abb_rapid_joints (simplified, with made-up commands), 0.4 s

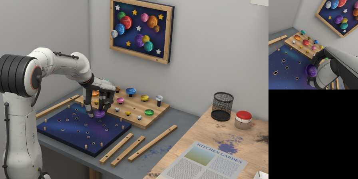R joints -20 -2 116 -37 39 32, 589 156 87, 1 -2 -100, 100 -5 1, 50, tips 21 32 176, 34 102 178, 9 103 177, -14 62 80, -31 59 72. Torso joints 340. Base. Camera -470 -688 886, 75 47 -46, 55 -84 3
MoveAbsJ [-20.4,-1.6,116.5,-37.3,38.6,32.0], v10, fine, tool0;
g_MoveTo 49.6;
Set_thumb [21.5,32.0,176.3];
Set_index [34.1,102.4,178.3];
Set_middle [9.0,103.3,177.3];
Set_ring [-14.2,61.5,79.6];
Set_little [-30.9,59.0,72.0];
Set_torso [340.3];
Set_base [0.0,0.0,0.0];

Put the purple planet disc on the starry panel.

MoveAbsJ [-23.6,-11.1,127.9,-29.7,33.7,23.4], v200, fine, tool0;
g_MoveTo 34.7;
Set_thumb [22.5,42.8,174.2];
Set_index [33.4,96.8,177.4];
Set_middle [8.9,99.0,176.2];
Set_ring [-14.4,61.9,79.3];
Set_little [-30.2,58.6,72.4];
Set_base [0.0,0.1,0.0];
